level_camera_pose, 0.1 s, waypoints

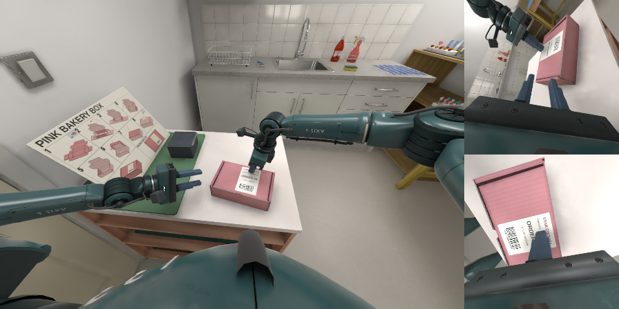R 75 443 385, -19 98 6, 30 0 95, 0. L -114 404 317, 82 31 47, -13 92 -38, 31. Base. Head 6 43. Camera 534, 0 69 73, 100 0 0
R519611346481598506530500595000 L471601329582531547487592462031 B500500500 E500500

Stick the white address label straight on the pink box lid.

R517611341481598506530500595000 L472601329 B500501500 E497498
